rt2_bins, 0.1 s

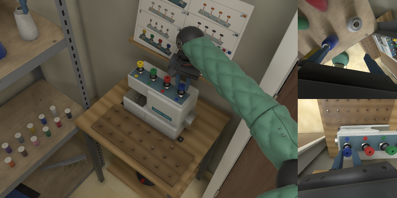R 831 -557 975, 0 0 -100, 50 86 0, 25. L 901 -9 1260, 0 0 -100, 0 -100 0, 110. Camera 178 -373 1715, 63 -6 -78, -7 -100 2

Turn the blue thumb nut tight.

0 128 128 128 128 128 88 211 128 128 128 128 128 128 0
